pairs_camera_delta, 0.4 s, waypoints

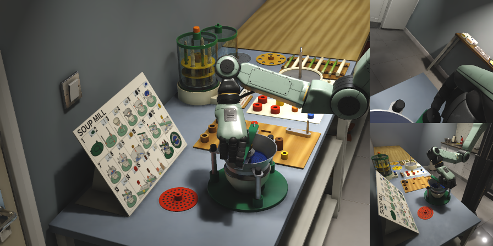R 149 109 1614, 7 88 47, -4 47 -88, 12, tips 22 33 129, 24 76 130, 8 52 89, -14 49 79. Base. Camera 1059, -6 -87 -49

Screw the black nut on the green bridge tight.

position x=+0 y=-2 z=+2 rotation rx=+2.0 ry=+25.5 rz=+14.7 grip=-12 thumb thumb_x=+3 thumb_y=+27 thumb_z=-12 index index_x=+5 index_y=-23 index_z=-13 middle middle_x=+0 middle_y=+0 middle_z=-7 ring ring_x=+0 ring_y=+0 ring_z=-6 | base forward=+0 left=+0 turn_left=+0.0
